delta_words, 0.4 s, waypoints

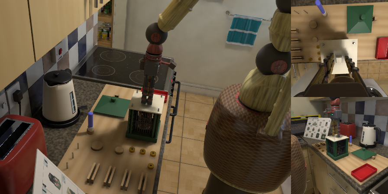R 78 628 987, 0 100 0, 16 0 99, 40. Camera 1738, 6 54 84, 99 -11 0

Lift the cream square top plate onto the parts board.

R right 1 up 1 tipaway 0 close 30
